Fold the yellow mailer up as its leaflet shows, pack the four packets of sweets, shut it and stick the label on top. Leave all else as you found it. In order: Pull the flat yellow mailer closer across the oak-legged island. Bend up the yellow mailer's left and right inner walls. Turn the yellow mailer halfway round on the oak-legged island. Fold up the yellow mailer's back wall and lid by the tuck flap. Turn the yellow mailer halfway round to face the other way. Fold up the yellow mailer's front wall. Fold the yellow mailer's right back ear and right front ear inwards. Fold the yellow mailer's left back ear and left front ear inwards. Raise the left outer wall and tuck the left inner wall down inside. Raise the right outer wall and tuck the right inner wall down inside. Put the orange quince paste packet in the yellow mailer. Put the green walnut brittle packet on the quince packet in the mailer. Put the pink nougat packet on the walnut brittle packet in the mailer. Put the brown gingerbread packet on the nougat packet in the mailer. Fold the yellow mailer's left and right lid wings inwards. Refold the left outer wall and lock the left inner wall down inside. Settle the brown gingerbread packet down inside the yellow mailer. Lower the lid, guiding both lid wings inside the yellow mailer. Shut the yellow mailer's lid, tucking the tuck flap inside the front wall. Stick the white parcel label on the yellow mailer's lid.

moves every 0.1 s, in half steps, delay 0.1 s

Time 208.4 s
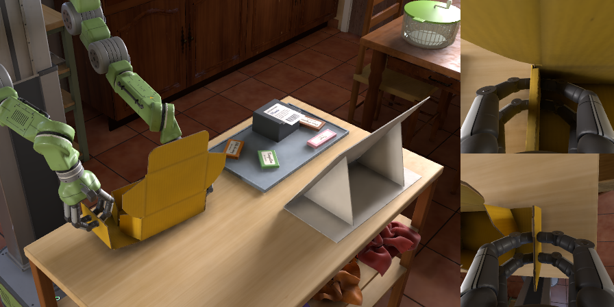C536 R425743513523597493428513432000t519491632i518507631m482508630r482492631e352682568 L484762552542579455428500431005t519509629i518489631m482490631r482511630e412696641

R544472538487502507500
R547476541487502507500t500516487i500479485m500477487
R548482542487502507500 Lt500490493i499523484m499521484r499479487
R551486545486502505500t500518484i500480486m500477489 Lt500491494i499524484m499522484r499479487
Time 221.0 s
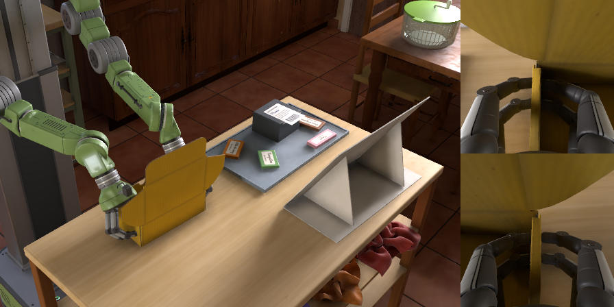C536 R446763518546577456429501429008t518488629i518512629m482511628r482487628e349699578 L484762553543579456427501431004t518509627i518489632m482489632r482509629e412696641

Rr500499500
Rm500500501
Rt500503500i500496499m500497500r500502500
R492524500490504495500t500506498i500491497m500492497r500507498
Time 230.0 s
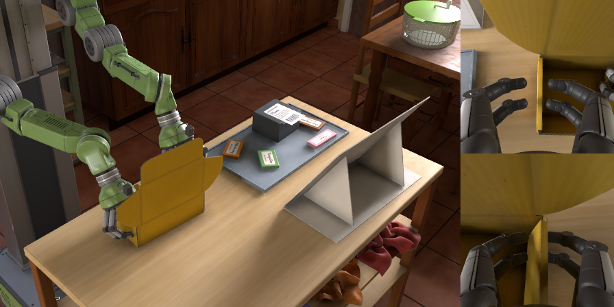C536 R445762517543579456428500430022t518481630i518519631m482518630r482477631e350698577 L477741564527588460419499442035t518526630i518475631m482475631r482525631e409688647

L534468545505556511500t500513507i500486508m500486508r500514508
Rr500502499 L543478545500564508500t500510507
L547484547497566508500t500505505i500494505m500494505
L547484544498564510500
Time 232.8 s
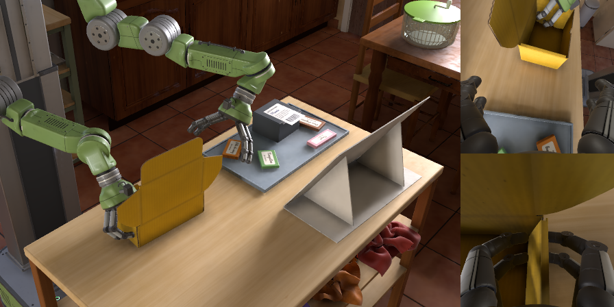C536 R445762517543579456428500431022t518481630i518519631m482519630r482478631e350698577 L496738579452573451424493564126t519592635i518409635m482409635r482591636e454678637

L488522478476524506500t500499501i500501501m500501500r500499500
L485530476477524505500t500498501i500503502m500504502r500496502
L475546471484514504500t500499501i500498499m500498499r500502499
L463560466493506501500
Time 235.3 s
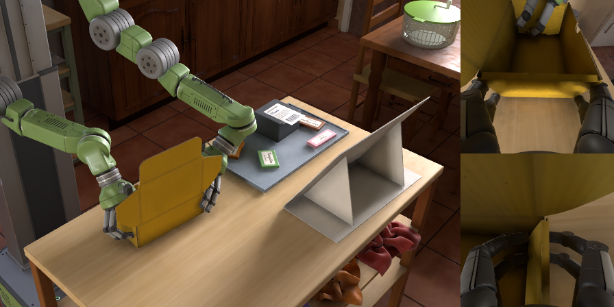C536 R445762517543579456428500430023t518481630i518520631m482519631r482479631e350698577 L476761559443564449434500575126t518581642i518422644m482427646r482575645e451691627

Ri500498500 Lm500506502
Lt500494503i500507503m500503501r500497501
L499498501t500495502i500506502m500501500r500499500
Ri500497499 Lt500496502i500504502m500499500r500501500e493516504
Rr500501499 Lt500497501i500503501r500502499e493516504
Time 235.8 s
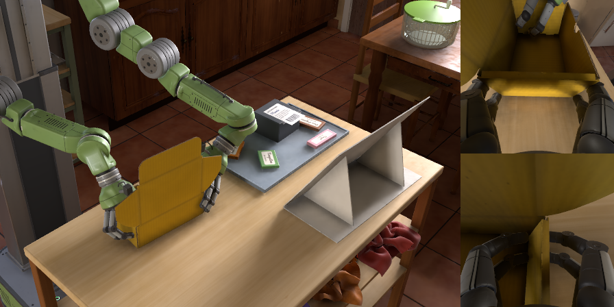C536 R445762517543579456428500431023t518481630i518520631m482519631r482478631e350698577 L476761559442564449434500575126t518581643i518421644m482427647r482574646e451691628

L497496500i500502501m500498499r500502499
Lt500498501m500498499
Ri500497499
L499498501m500498499
Li500502501r500501499
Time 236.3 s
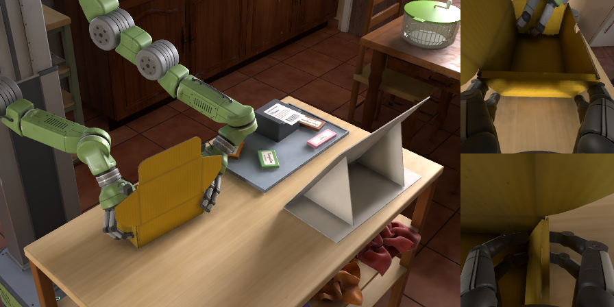C536 R445762517543579456428500431023t518481630i518519631m482519631r482478630e350698577 L477760559442564449434500575126t518581643i518421643m482425646r482576645e450692628

Rr500501500
Lm500499500
L497498500r500501500
L496498498i500503502m500501500r500500501
Ri500497498 Lr500499501
Lt500494502i500509504m500507502r500493503
Lt500493503i500512505m500508503r500491503
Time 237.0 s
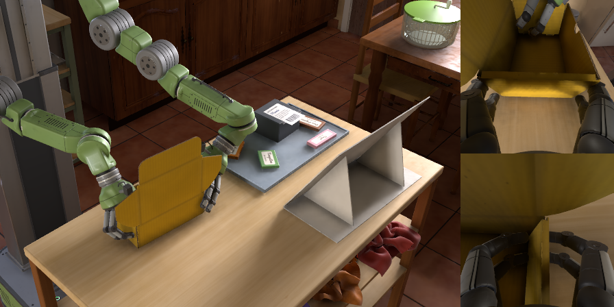C536 R445762517543579456428500431022t518481630i518519631m482519631r482479631e350698577 L476760559442564449434500575126t518581643i518421644m482426646r482575646e450692628

hold
Rt500502500i500498499m500498500 Lm500504502
R493502501501502501500i500496499m500496499r500504499
R490504501503504503500t500504499i500492497m500492497r500508497
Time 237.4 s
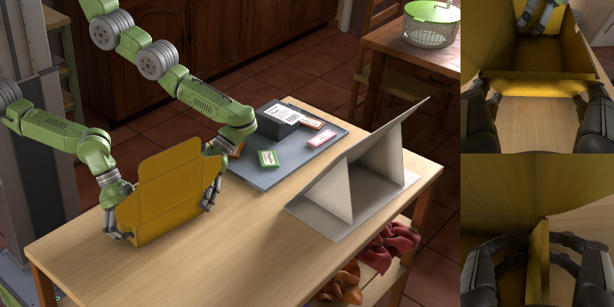C536 R445762517542579456428500431021t518482630i518519630m482518631r482479630e350698577 L477760559443564449434500575126t518580643i518422644m482429647r482573646e450692628

R490506501504506504500t500506497i500488495m500489494r500512495
R490508501504506504500t500504497i500491495m500491495r500509495 Li499509503
Rt500497501i500502501m500503501r500498502 Lt501494502
Rt500496503i500505503m500506503 Li499508503
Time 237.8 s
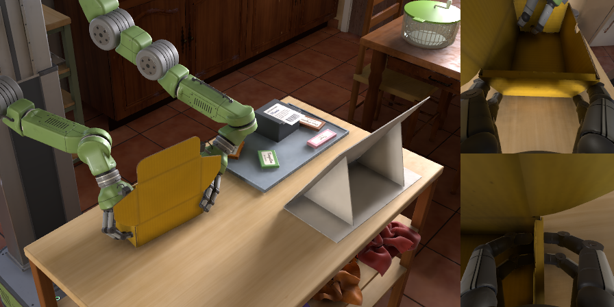C536 R443763517538582457425500434011t518486628i518514628m482513628r482487627e351697577 L476760559442564450434500575126t518580643i518424645m482430648r482573646e450692628

Ri500506504r500494505 Li499507503
Rt500502501i500502502m500499502r500498502 Li499507503r500494502
Rt500506500m500495500 Lt500496502
Rt500506500i500499499r500501499 Lr500494502
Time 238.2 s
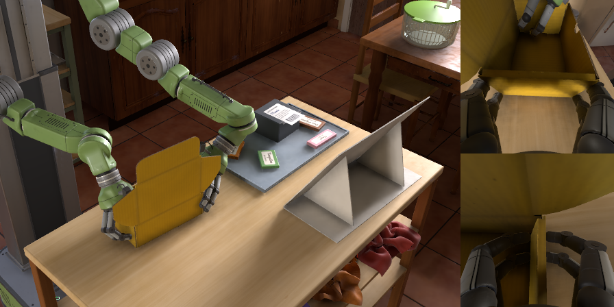C536 R443764517538582457425500433016t519487631i518518631m482516631r482482632e351697577 L476760559442564450434500575126t518579643i518423644m482430648r482572646e450692628

R497502500499502499500m500499499
Rt500501498i500494497m500494497r500506497 Li499508503
Rt500506495i500486493m500486492r500514493 Li499508503
Rt500511492i500480488m500479486r500520488 Li499508503
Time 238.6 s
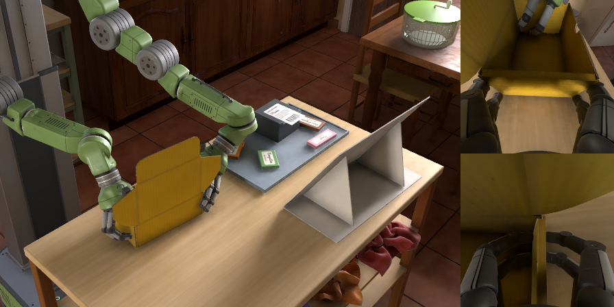C536 R443764517538582457425500434006t519491628i518513629m482512630r482490627e351697577 L476760559442564450434500575126t518579643i518423644m482430648r482573646e450692628

Rt500511493i500481489m500479486r500517490 Li499507503
Rt500508495r500512493 Li499507503r500493503
R496500501 Li499507503
R494500500i500483489 L497500500
R493500498r500512493
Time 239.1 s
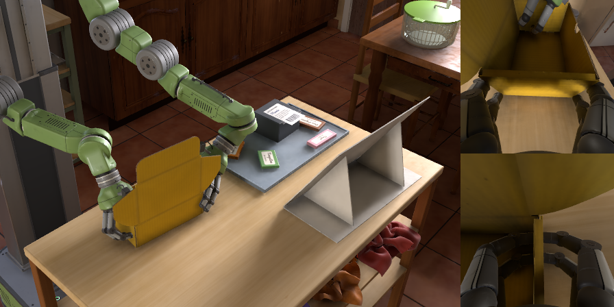C536 R443764517538582457425500434005t519492628i518512629m482512630r482491627e350697577 L476761559442564450434500575126t518579643i518423644m482430648r482572647e450692628

R493500496
R492502494 L499500501
R492502494
Lt500490505i499515506m500509502r500490503
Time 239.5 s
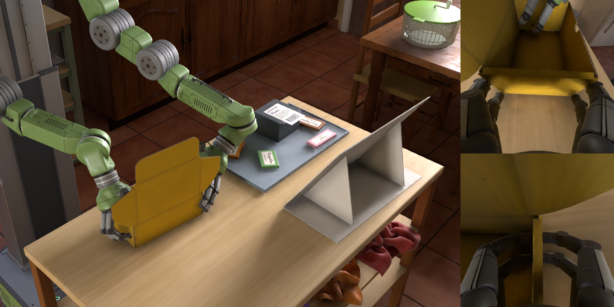C536 R442764516538582457425500434005t519491628i518512629m482511630r482490627e350697577 L477761559442564449434500575126t519578644i518424645m482432648r482568648e450692628

Lt500487505i499517506m500511502r500490502
Lt500489504i499515505m500508501r500494501
Li499514504r500496500
Lt500492503i499513504m500499499
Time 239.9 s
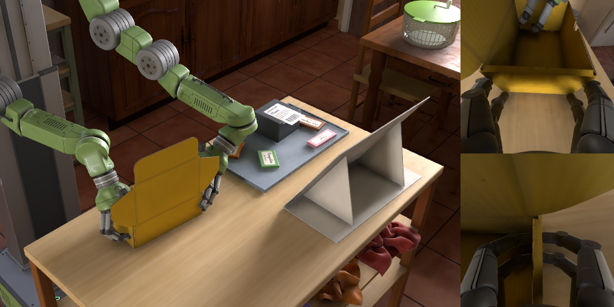C536 R442764516538582457425500434005t519491628i518512629m482511630r482490627e350697577 L477761560442564449434500575126t519576645i518424645m482442650r482562649e450692628

Lt500493503i499510503m500495499r500500499
R496504498496500498500 Lt500494503i499508503m500493499r500502500
R494508500493500496500 Lt500494502i499506502m500493498r500504499
R494510500493500493500 Lm500495499r500506499
R494514500493500493500 Lt500494502
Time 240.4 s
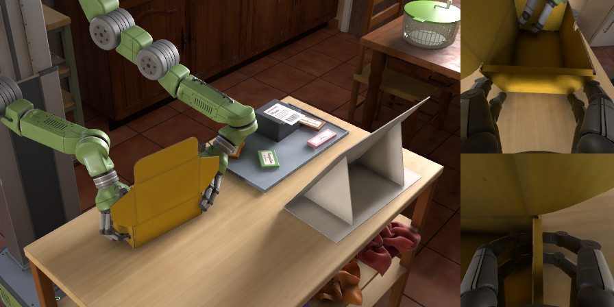C536 R442764516539581455424500435004t519491628i518512629m482511630r482490627e349698577 L477761560442564450434500575126t519577645i518424645m482435649r482565649e451692628

R494518500490502493500 Lm500498499
R494522500489502491500 Li500508503r500500499
R493526501488502490500t500509493r500514491 Lt500494503i500510504m500502500r500497500
R493528501485502490500 Lt500493503i500511504m500503501r500497501
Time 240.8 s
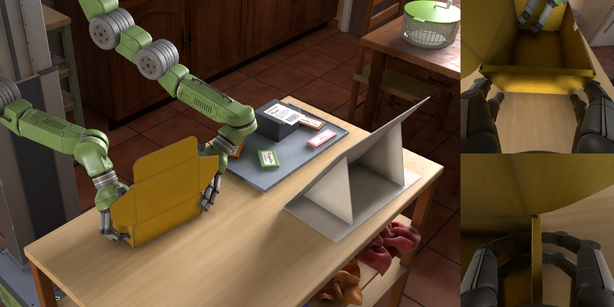C536 R442764516540580455424501435004t519491629i518511629m482511629r482490627e349698578 L476761560443564449434500575126t519576645i518424645m482433648r482568648e451692628

hold
hold
Li500511505m500502501r500498501
Lt500494503i500510504m500499500r500500499
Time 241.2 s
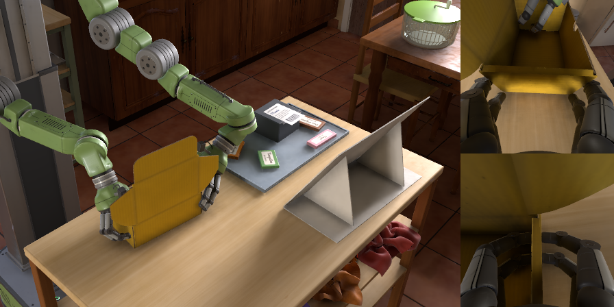C536 R442764516540580455424501435005t519491629i518511629m482511629r482490627e349698578 L476761560443564449434500575126t518577645i518424646m482436649r482565649e451692628

Rt500508494i500486490m500483489r500513492 Lt500495502i500508503m500497499r500503499
R493528501t500506495i500488492m500486491r500510494 Lt500493503i500510504m500499500r500501500
R493530501483502488500t500505496i500490493m500488492r500508495 Lm500501500
Rt500504496i500491494m500489493r500507496 Lt500492503i500511504r500497501
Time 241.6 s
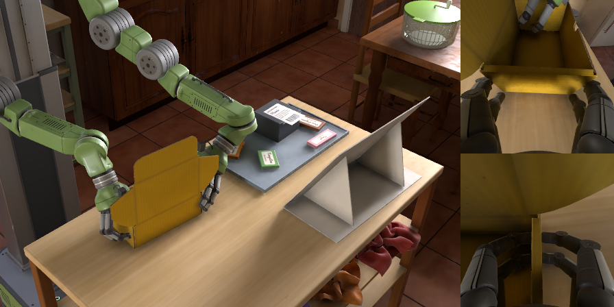C536 R442764516540579454424500435005t519491629i518511629m482511629r482490627e349698578 L477761560443564449434500575126t518578645i518425646m482435649r482566649e451692628

R492532500482504487500t500503497i500492495m500490494r500506497 Lm500503500
Rt500503498i500493496m500491495r500505498 L500500497
Ri500494496 Lm500501500
R491534503485502487500t500503498r500504498 Li499510503m500498500r500501500
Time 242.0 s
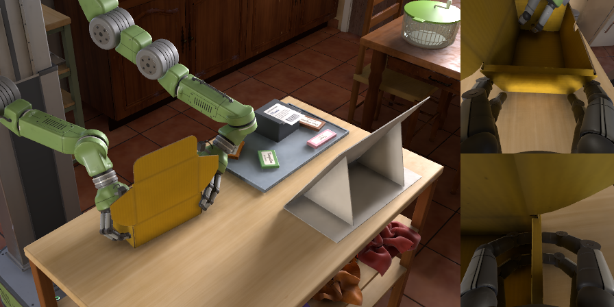C536 R442763516540578453424500435005t519490629i518511629m482511629r482490628e349699578 L477761560443564449434500575126t518577645i518425646m482437649r482564649e451692628

Rm500492496 Lt500493503i499509503m500497500r500502499
Rt500502498i500494496 Li499508503
Lt500493503m500498500r500502499
Ri500495496m500493496 Lt500493502i499507502m500498499r500503499
R493524501490504490500 Lt500493503i499509503m500501500r500500501
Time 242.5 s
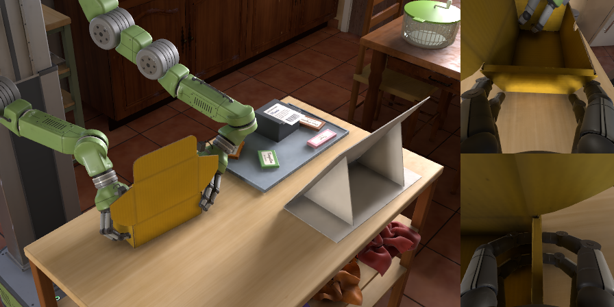C536 R442763516540579453424500435006t519490628i518512629m482511629r482490628e348699578 L477761560443564449434500575126t518577645i518425646m482434648r482567648e451692628

R494512503495504494500 Lt500492503i499511504m500503501r500497501
R494498500493502496500r500503498 Lt500493503i499509503m500501500r500498500
R499488501494500497500t500502499i500496498m500494497r500503499 Li499507503m500499500r500500499
R499486501494500497500t500501500i500499499m500498499r500501499 Li499506502r500503499
